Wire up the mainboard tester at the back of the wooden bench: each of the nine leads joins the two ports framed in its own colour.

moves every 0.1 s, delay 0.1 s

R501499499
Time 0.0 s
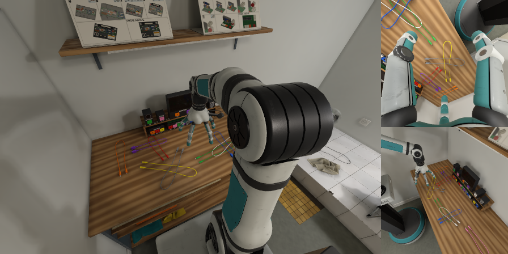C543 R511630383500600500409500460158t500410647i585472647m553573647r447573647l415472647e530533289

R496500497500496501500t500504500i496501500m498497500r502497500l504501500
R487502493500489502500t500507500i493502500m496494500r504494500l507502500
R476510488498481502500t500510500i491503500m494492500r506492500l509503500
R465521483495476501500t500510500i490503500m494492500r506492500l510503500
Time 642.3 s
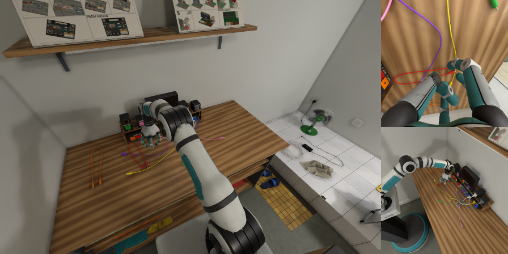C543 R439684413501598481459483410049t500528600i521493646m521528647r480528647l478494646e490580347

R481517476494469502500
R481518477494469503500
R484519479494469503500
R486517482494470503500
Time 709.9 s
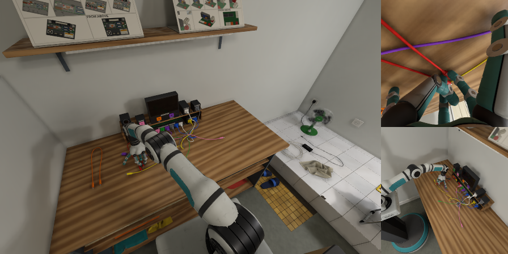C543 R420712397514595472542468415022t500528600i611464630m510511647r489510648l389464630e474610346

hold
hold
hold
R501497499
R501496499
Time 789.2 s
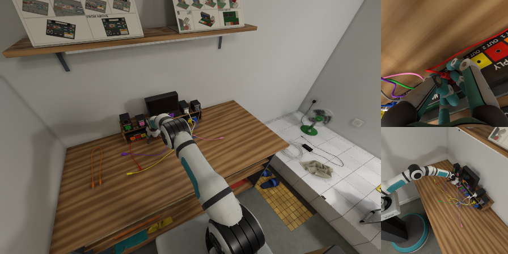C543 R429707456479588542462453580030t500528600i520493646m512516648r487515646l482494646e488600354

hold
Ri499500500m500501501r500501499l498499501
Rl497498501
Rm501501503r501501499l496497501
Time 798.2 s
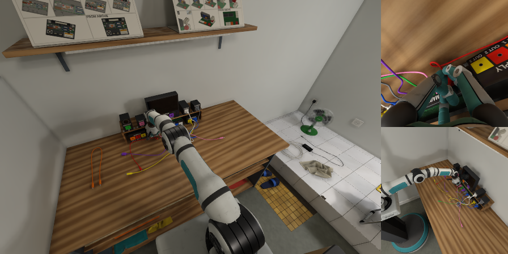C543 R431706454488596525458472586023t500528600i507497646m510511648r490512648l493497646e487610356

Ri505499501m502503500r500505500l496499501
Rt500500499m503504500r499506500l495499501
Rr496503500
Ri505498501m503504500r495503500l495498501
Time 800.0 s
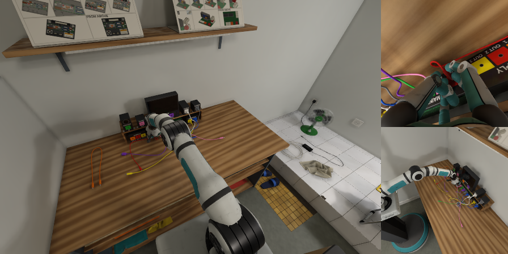C543 R431707454483592535460461583035t500528600i516495647m514520647r486520647l484495647e488601354

R502505497511500505500
hold
Rt500500499
R501499500501500500500
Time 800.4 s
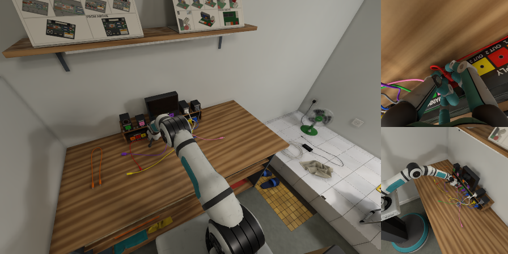C543 R431709453477585547463448577035t500528600i516495647m514520647r486520647l484495647e488596353

hold
hold
Rt500500501
hold
hold
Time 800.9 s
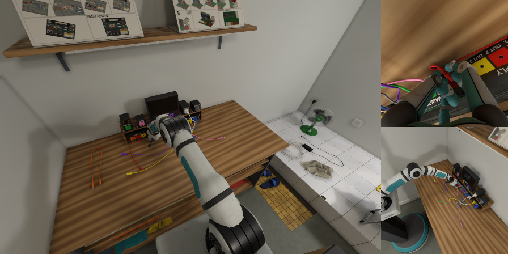C543 R431709453477585548463447576035t500528600i516495647m514520647r486520647l484495647e488596353

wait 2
Ri495502500l505501500
Rt500500499
hold
Rt500500499i495501500l505502500
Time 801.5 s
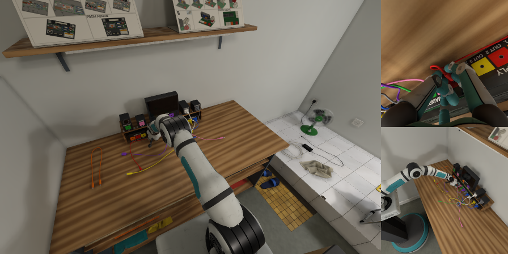C543 R431709453477585548463447576035t500528599i512496647m514520647r486520647l488496647e488596353

Ri496501500
Rt500500501
Ri497501499l504501499
Ri495502498l506502497
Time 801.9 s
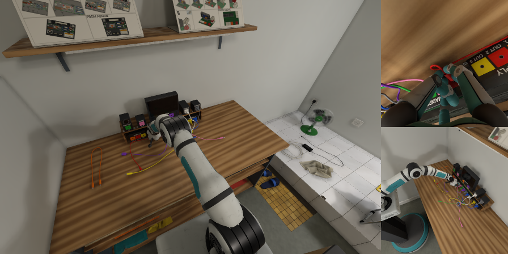C543 R431709453477585548463447576035t500528599i510497648m514520647r486520647l490497648e488596353

Ri494502497l507502496
Ri492502495
Ri493502496
Rt500500499
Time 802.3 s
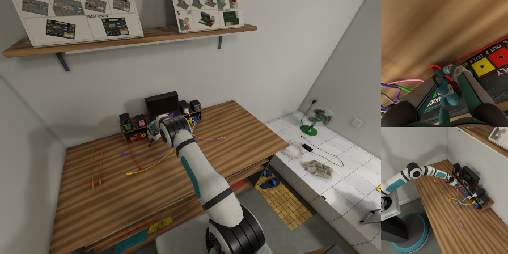C543 R431709453477585548463447576035t500528600i509497648m514520647r486520647l491497647e488596353

R501498500
R501496500498500500500
R501495500497500499500
R501494500497500499500
R500494500496500499500
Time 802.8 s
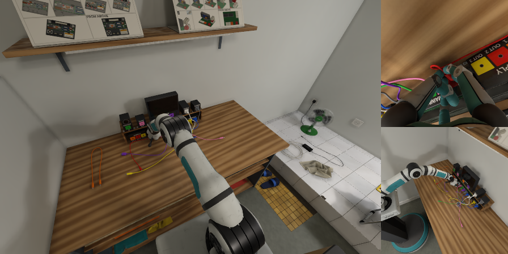C543 R431709453478586546463449578035t500528599i509497647m514520647r486520647l491497647e488596353

R500494501496500498500
R500494501497500498500
R500494501497500498500
R500494501497500499500
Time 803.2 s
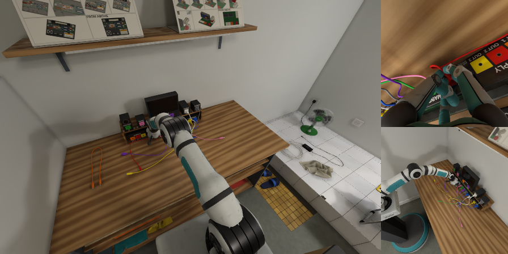C543 R431707453480589541461455580035t500528599i509497647m514520647r486520647l491496648e488597353

R500495500498500500500
R501497500499500500500
hold
hold
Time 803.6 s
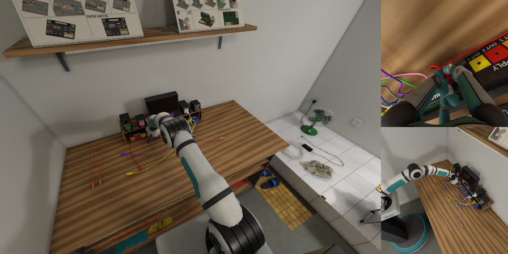C543 R431706453482591538461458582035t500528599i509497647m514520647r486520647l491496648e488598354

hold
hold
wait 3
R500498501499500499500
R500498502497500498500
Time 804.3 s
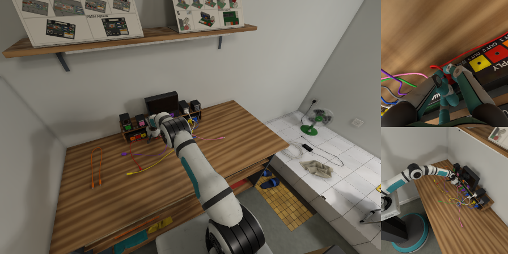C543 R431706453482591538461458582035t500528599i509497647m514520647r486520647l491496648e488598354

R500498502496500498500
R501499502495500498500i501500500l499500500
hold
hold
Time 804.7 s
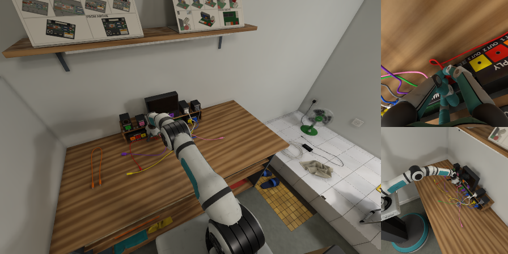C543 R430705454484593533460464584035t500528599i506499646m514520647r486520647l493498646e488603355

Rt500500501
hold
Ri498500499m497496500r503496500l502501499
hold
Rm497496500r503496500
Rt500500499m497495499r503496499
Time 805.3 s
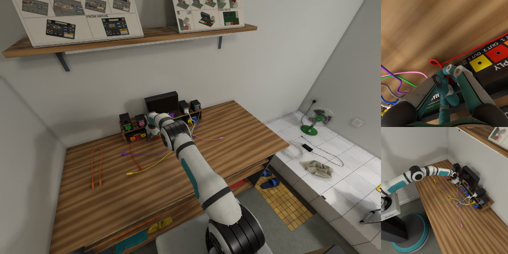C543 R430706454485594532460465584031t500528600i507498646m513518647r487518647l493498646e488603355

hold
Rt500500499m498498500
Rm499499500
hold
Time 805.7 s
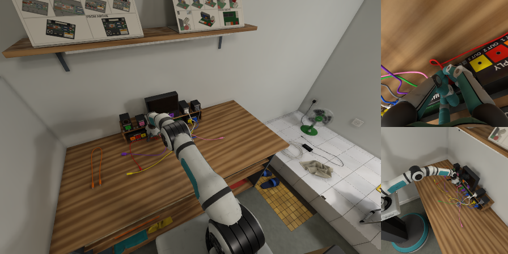C543 R430706454485594532459465584025t500528599i507498646m510513647r490514646l493498646e488603355

Rt500500501
hold
hold
Ri505498501m503504500r497504500l495498501
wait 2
Rt500500498i505499500m503504499r497504500l495498500
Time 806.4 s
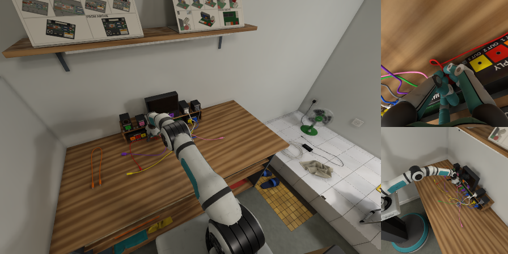C543 R430706454485594532459465584029t500528600i511496647m512516646r488517646l489497647e488603355

Rt500500499i505499500m503504500r497504500l495498500
Ri505499500m503504500
Rt500500501i504498500l496499500
Rt500500501
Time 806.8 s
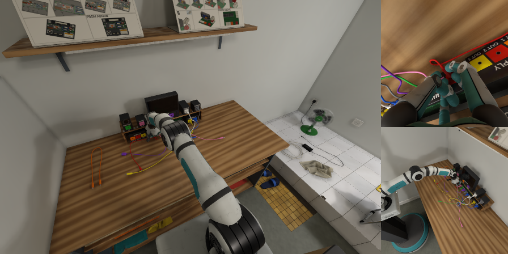C543 R430706454485594532459465584036t500528599i516495647m515520646r485520646l484495647e488603355

Rt500500501
Ri501500500
hold
hold
R502502499503500501500
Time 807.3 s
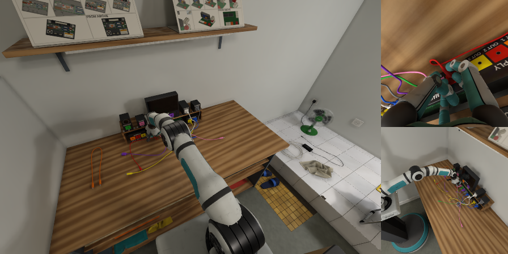C543 R430706454485594532459465584037t500528600i517494646m515521646r485521646l483494647e488603355

R502505498505500503500t500500499
R502506497506500503500
R502506498507500503500
R502506498507500503500t500500501
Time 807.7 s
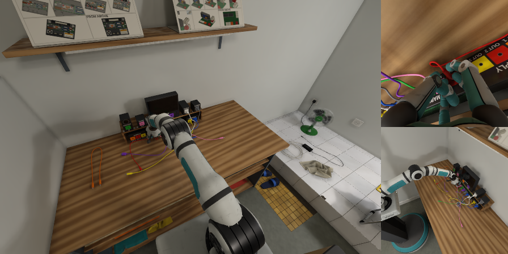C543 R431707454482592536460460583037t500528599i517494646m515521646r485521646l483494647e488600354

R502505498506500503500
R502503498504500502500
R501501499
hold
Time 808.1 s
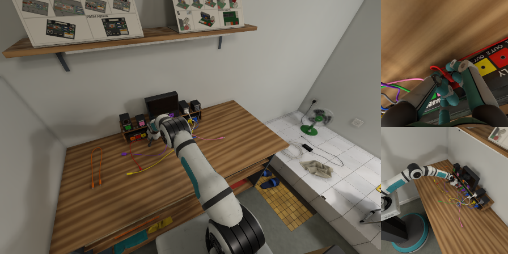C543 R431710454479587545462450578037t500528600i517494646m515521646r485521646l483495646e488597354

hold
Ri495501500l505501500
hold
hold
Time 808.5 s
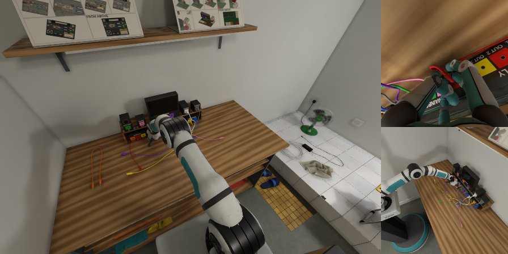C543 R431710454479587545462450578037t500528600i517495647m515521646r485521646l483495646e488597353

Ri495502499l505501499
Ri495502499l505501499
Rl505502499
Ri495502499l504502499
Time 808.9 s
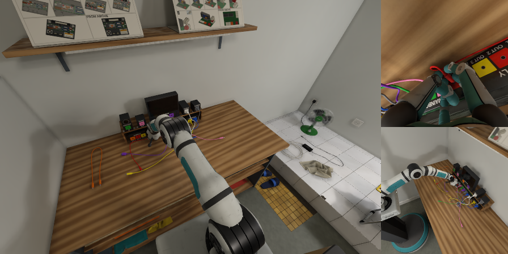C543 R431710454479587545462450578037t500528600i511496646m515521646r485521646l489496646e488597353

Rt500500499l505502499
hold
Ri495501499l505502499
Ri495501499
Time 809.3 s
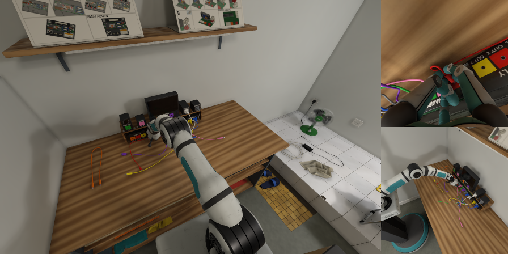C543 R431710454479587545462450578037t500528599i510497647m515521646r485521646l491497647e488597353

Rl506502498
Rt500500501i493502497l507503497
R502497499
R502495498
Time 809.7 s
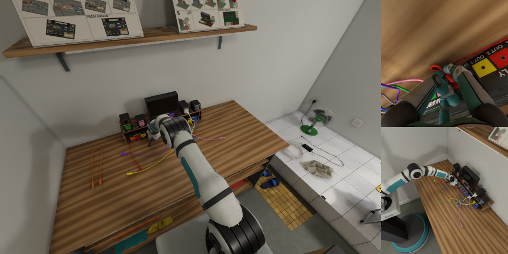C543 R431710454479587545462450578037t500528599i510497648m515521646r485521646l491497648e488597354

R502493499
R501493499
R501494499
R501494499
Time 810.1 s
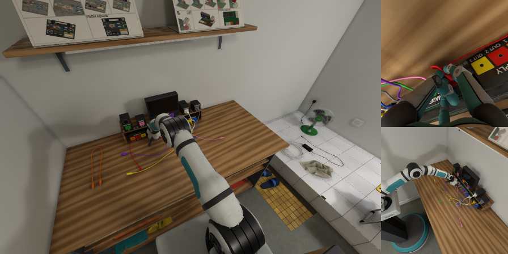C543 R431708453479587545462450578037t500528600i509497648m515521646r485521646l491497648e488595353

R501494500
R501494500
hold
hold
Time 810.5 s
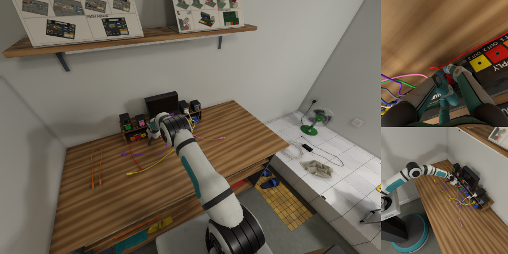C543 R431706453479587545462450578037t500528600i509497648m515521646r485521646l491497648e488594353

hold
R501499501497500499500
R500498501495500498500
R500498502494500498500
